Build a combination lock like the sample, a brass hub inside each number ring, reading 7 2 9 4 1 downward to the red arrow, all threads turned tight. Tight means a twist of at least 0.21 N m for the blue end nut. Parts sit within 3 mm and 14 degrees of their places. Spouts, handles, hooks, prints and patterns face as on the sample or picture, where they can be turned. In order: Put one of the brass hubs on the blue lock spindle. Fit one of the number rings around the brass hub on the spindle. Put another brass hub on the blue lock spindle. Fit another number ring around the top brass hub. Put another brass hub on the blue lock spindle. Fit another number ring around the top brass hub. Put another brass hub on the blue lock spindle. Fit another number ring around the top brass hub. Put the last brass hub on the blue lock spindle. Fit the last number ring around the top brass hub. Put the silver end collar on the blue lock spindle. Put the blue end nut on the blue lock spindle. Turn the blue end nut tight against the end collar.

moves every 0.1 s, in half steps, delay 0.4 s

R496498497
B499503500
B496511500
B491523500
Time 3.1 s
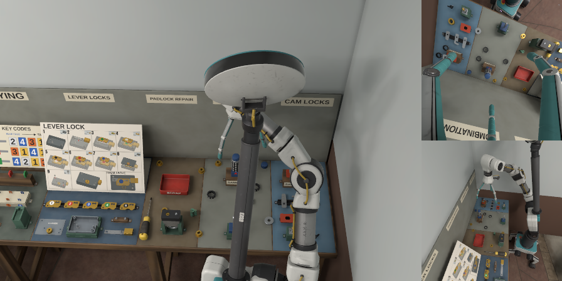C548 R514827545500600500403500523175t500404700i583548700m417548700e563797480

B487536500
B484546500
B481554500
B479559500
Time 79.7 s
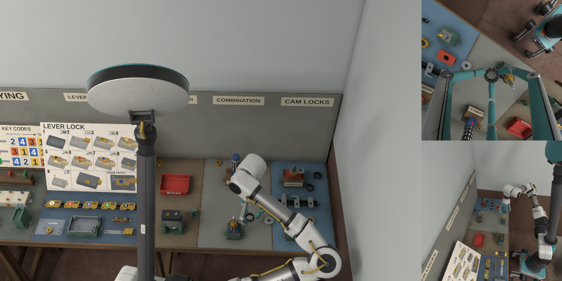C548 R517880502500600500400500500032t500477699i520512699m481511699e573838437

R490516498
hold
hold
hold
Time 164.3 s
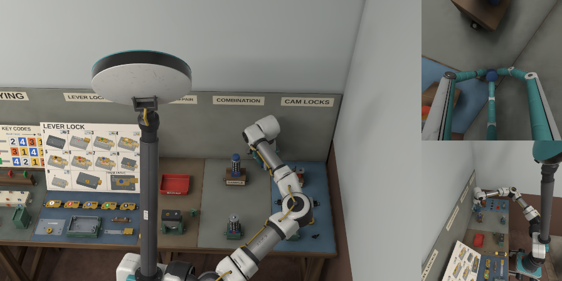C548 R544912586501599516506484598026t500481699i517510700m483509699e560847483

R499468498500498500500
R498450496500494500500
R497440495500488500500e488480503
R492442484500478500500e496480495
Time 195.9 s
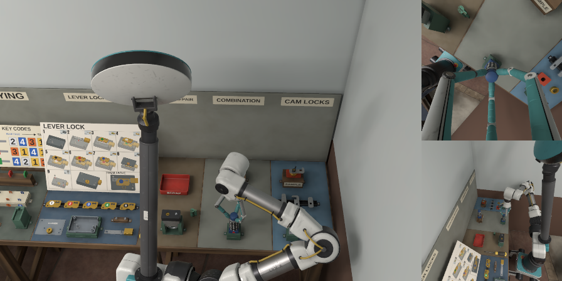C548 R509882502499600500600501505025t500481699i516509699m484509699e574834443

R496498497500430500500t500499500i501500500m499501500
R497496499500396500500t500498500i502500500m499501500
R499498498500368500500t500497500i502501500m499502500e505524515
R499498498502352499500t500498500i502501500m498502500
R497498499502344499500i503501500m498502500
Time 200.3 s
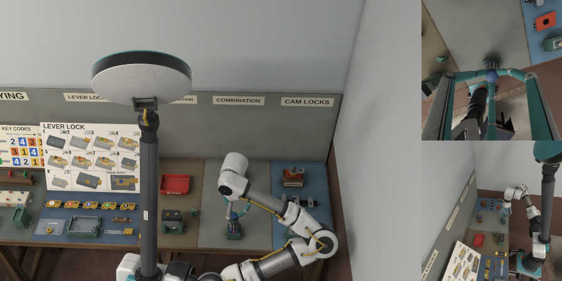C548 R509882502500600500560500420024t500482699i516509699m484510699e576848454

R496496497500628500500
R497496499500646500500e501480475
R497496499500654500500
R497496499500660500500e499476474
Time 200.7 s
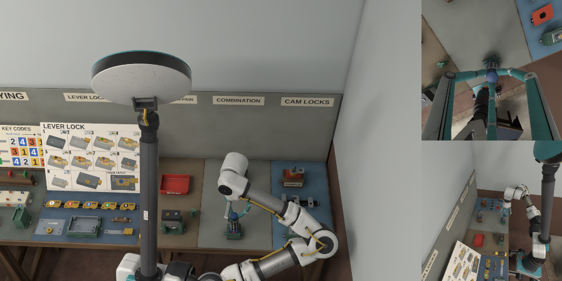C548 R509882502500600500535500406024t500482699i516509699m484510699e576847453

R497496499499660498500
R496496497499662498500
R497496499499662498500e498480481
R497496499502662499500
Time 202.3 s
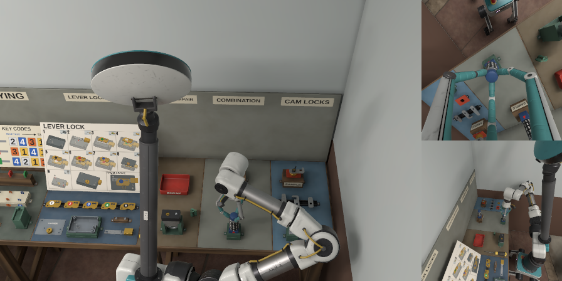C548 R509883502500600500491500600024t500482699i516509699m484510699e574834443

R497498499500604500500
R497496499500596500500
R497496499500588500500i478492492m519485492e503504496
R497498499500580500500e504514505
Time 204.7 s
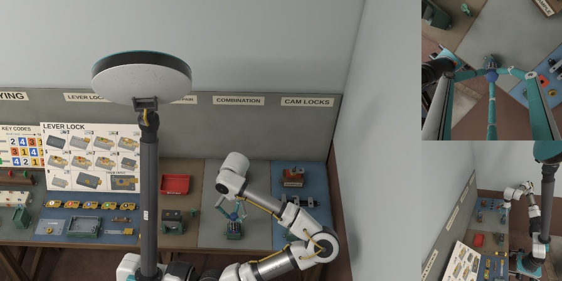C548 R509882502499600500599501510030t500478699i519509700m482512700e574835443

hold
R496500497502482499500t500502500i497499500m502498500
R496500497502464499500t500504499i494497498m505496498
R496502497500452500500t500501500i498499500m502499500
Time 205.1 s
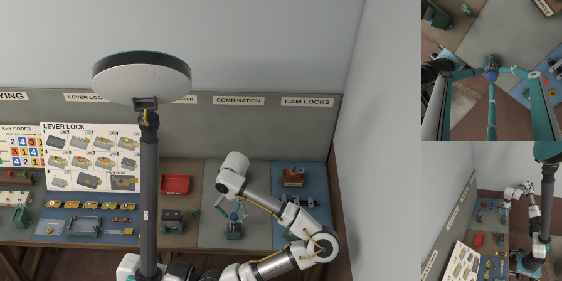C548 R509882502499600500599501510041t500473699i524513700m477514700e574835443

R497502499499454498500t500502500i496498499m504498499
R497500499499468498500t500500501i501501501m499501501
R497498499500482500500
R499498498500492500500
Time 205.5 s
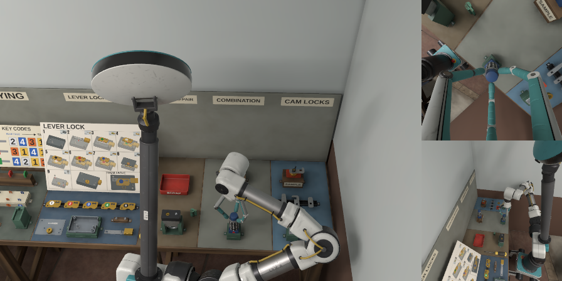C548 R508882502499600500596501528035t500475699i520511699m480512699e574836444

R499498498i501501500
hold
hold
Rt500503500i498498500m503498500
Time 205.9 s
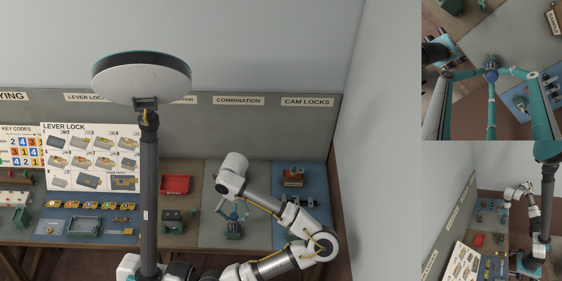C548 R508883502499600500593501538035t500476700i520512700m479512700e574836444

Rt500506500i496497500m505497500
Ri496497500
Rt500506500i496498500m505497500
Rt500502500i499500500m501499500
Rt500507497i492495497m509495497
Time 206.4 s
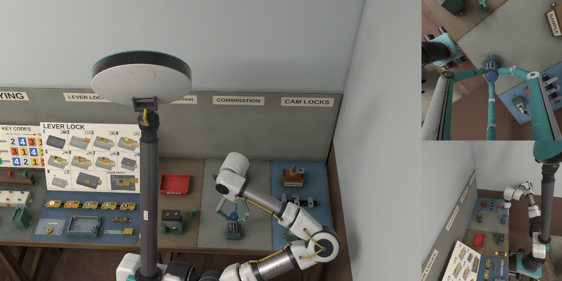C548 R509883502499600500592501538028t500480700i518510699m483510700e574837444

Rt500513495i484490494m517490493
Rt500518493i479488491m522487490
Rt500517494m521488491
Ri480488492
R497496499500502500500
R497496499500514500500
R497496499500528500500
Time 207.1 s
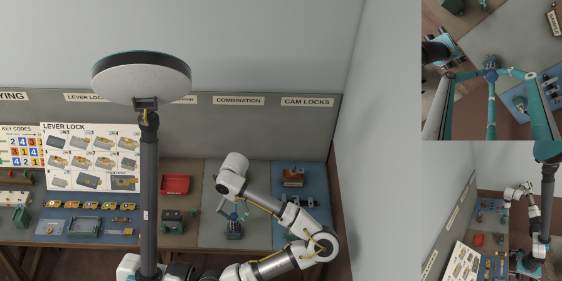C548 R509883502500600500592501538024t500482699i516509699m484509699e574837444

R497496499500540500500
R497496499502546499500
R497496499502546499500
R497496499502542499500t500516495i477492492m518484492
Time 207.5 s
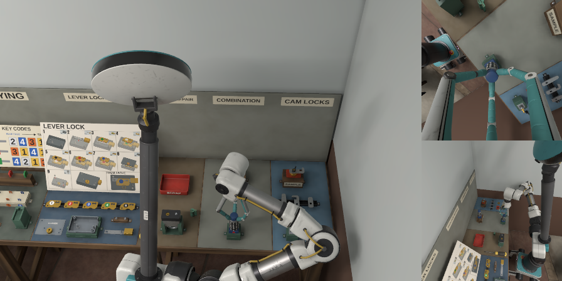C548 R509883502500600500595501530024t500482699i517508699m485510699e574836444

R497496499500534500500
R497496499500526500500i475494492m514482493e501498493
R497496499500520500500
R497496499500514500500i474496492m513481493
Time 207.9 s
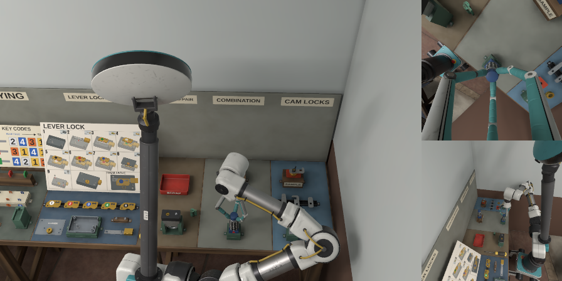C548 R509883502500600500600500507024t500482699i519506699m488512699e574836444

hold
Ri474496491m514480492
hold
hold
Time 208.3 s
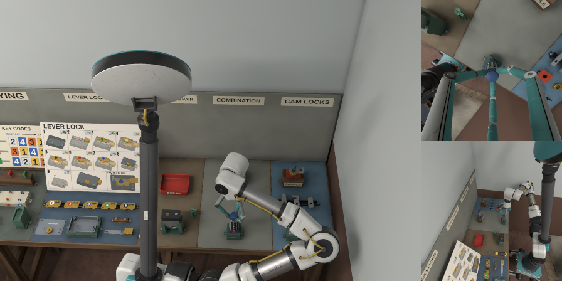C548 R508883502500600500600500497024t500482699i519507699m487512699e574835443

Rt500508498i487498497m507490497
R497494499t500501500i500499500m501500500
Rt500499500i501500500m499501500
R497492499t500499500i501501500m499500500
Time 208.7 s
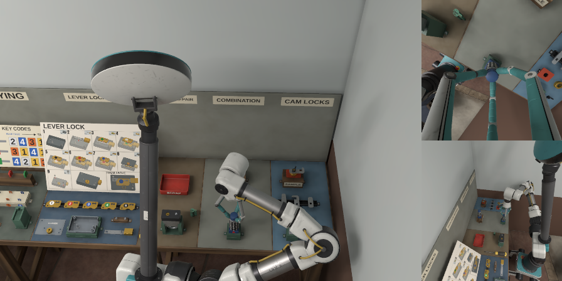C548 R509883502500600500600500496024t500482699i518507699m487511699e574835443

Rt500498500i501502500m498500500
Rt500498500i502502500
Rt500493500i504504500m493503500
Rt500494500i503504500m493502500
Rm494501500
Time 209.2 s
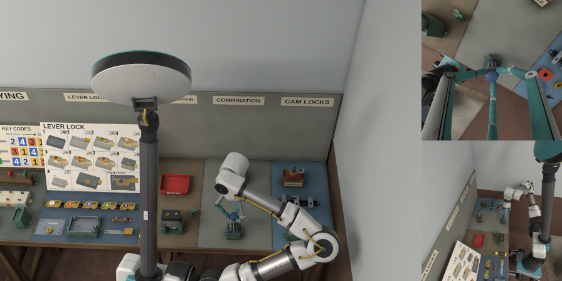C548 R509882502500600500600500496029t500479699i520508700m484513700e574834443

Ri501502500m498499500
R497498499500496500500t500503500i498500500m502497500
R497500499500474500500t500504499i494497498m505496498
R497500499500452500500t500502500i498499500m502499500
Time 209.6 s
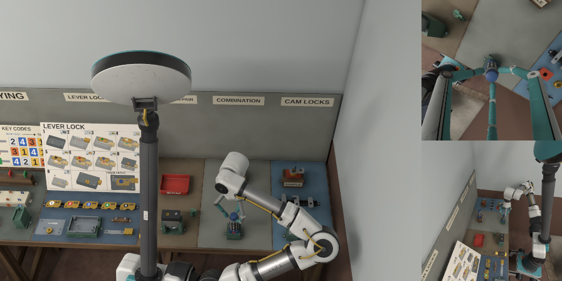C548 R509882502500600500600500496041t500473699i524512700m477515700e574834443

R498502496500438500500
R498502496500440500500
R498500496500456500500
hold
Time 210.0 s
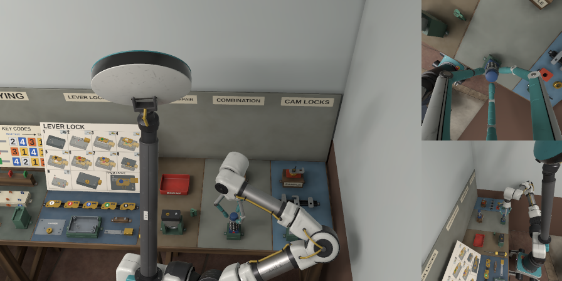C548 R508882502499600500600501506034t500476699i520511699m480511699e574835443

R497498499
hold
hold
hold
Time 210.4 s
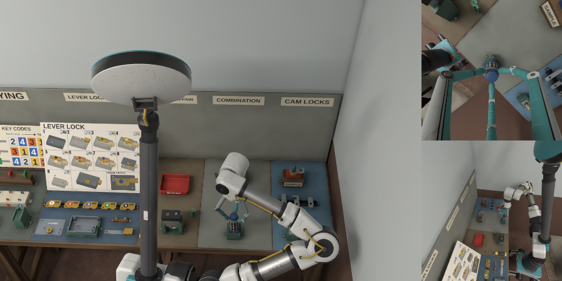C548 R509883501499600500595501532036t500476699i521512700m479513700e574837444

Rt500505500i495497500m505497500
hold
Rt500505500i495497500m505497500
Rt500501500i499500500m501499500
Rt500506498i491495497m508495497
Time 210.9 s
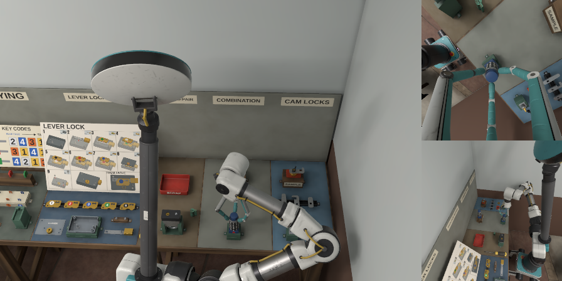C548 R509883502499600500594501533030t500479699i519511700m482511700e574837445

Rt500512496i483490494m516490494
Rt500517494i477487491m522487491
hold
Rm522489491
Ri479486491
R497496499502506499500
R497496499500520500500e500496491
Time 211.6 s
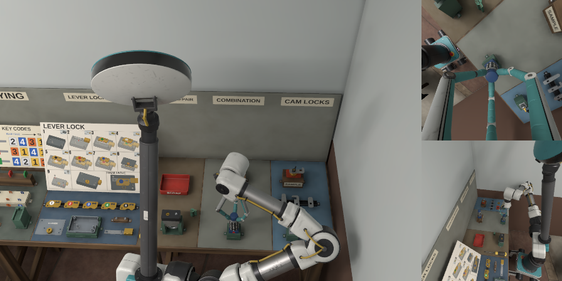C548 R509883502499600500594501533024t500482699i516510700m484509699e574837445

R497496499500532500500
R497496499500538500500
R497496499500538500500
R497496499500538500500
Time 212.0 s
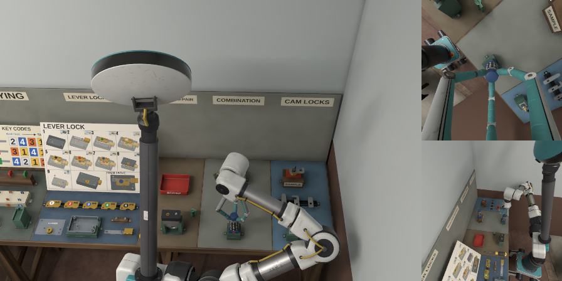C548 R509883502499600500596501528024t500482699i516509699m484510699e574837444

R497496499500532500500i476491491m518486492
R497496499500528500500i475492491m516485492
R497496499502520499500
R497496499502514499500i474494491m516483492
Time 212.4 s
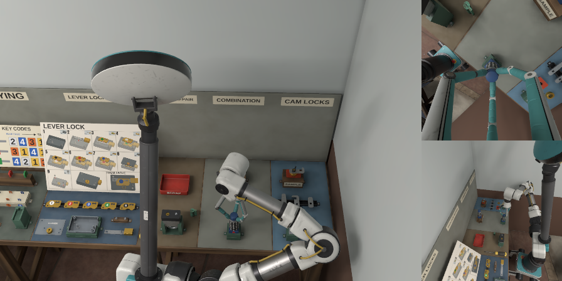C548 R509883502499600500600501508024t500482699i519506699m487512699e574835443

R497496499500510500500
Rm515482492
hold
Ri473495490m515481492
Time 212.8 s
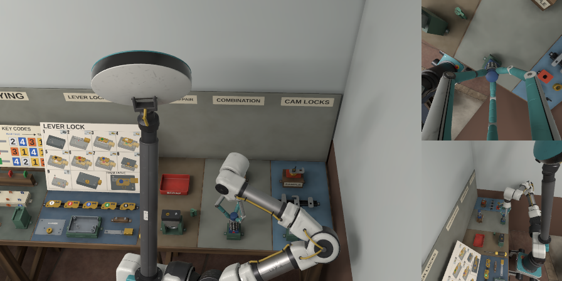C548 R509883502499600500600501497024t500482698i518507699m487511699e574835443

hold
hold
Rt500508498i486498496m508490497
R497494499t500501500i501500500m501500500
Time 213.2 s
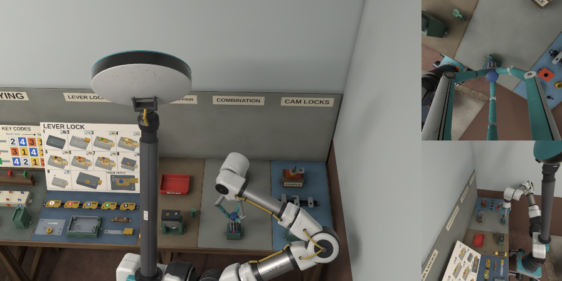C548 R509883502499600500600501496024t500482698i518507699m487511699e574835443

R497492499t500499500m499500500
R497492499t500499499i501501500m499500499
Rt500498499i502501500m499500499
Rt500498500i502502500m499501500
Rt500494501i505504500m493502500
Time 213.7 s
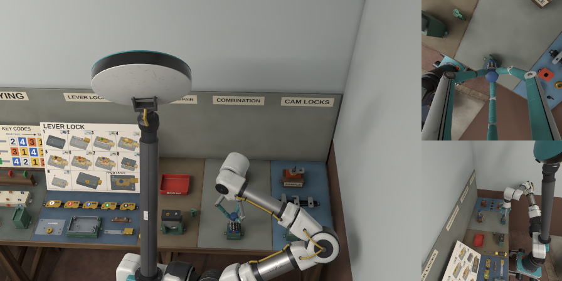C548 R509883502499600500600501496026t500481699i519507699m485513700e574835443

Ri503505500
Rm495501500
Rm498500500
R496496497t500499500
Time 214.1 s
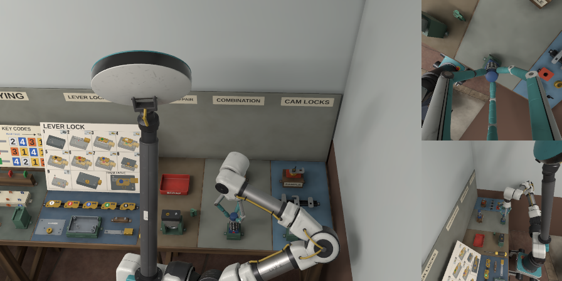C548 R509882502499600500600501495031t500478698i521509700m483513699e574834443

R496490497m499499500
R496478497
R497460499
R497442499
R497428499
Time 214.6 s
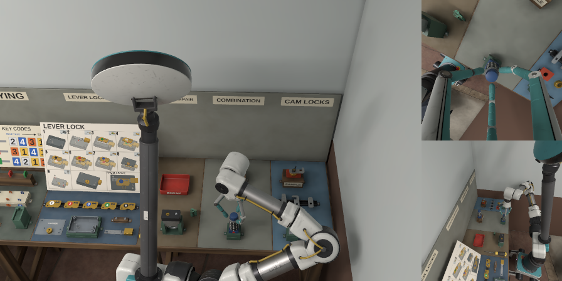C548 R508882502499600500600501495042t500473699i524513700m477514699e574834443

R497422499e485470501
R496430497
R496442497
R498464496
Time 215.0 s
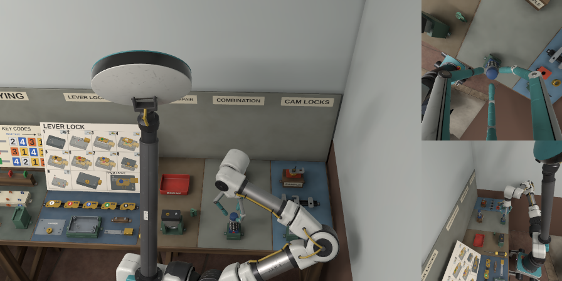C548 R509876502499600500600501495042t500473699i524513700m476513699e572832443

hold
hold
hold
hold
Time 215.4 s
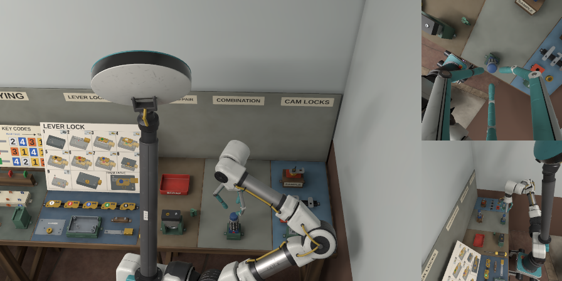C548 R508865502499600500600501495042t500473699i524513700m476513699e570827444

hold
hold
hold
hold
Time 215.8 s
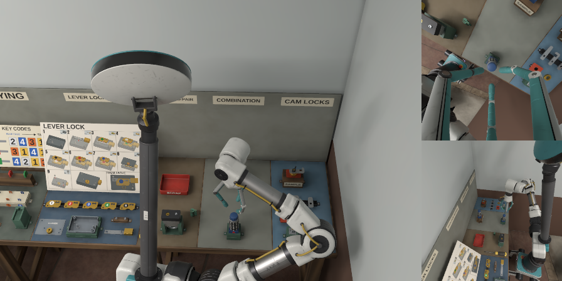C548 R509864502499600500600501495042t500473699i524513700m476513699e570827444

hold
hold
hold
hold
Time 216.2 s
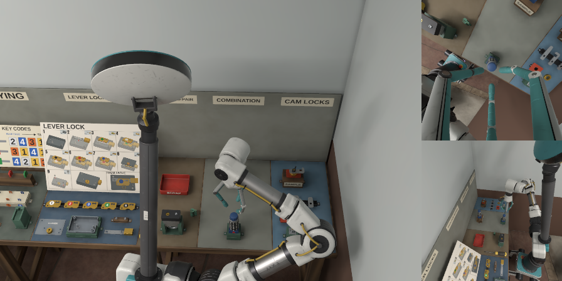C548 R509864502499600500600501495042t500473699i524513700m476513699e570827444

hold
hold
hold
hold
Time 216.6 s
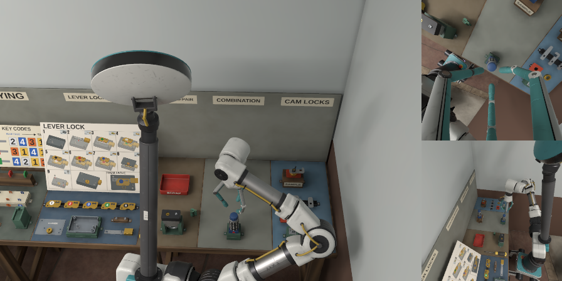C548 R509864502499600500600501495042t500473699i524513700m476513699e570827444

done
